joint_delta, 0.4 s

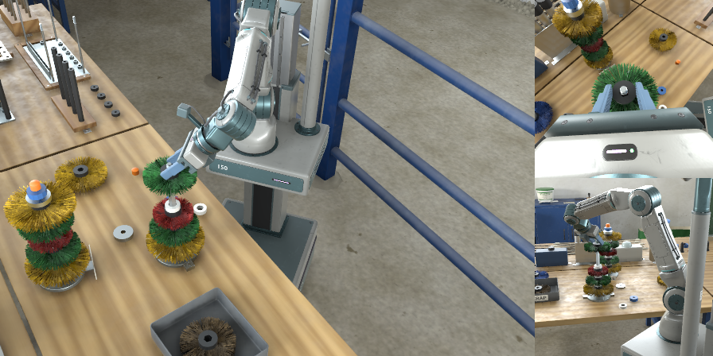R joints -21 18 -11 93 -43 76 -75, 563 -49 1094, 10 -70 -71, -99 -15 1, 42. Torso joints 441. Base. Camera 1478 436 1944, -73 -20 -65, -30 95 5

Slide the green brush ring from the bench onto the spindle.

R485526481552496439550490 B500500500
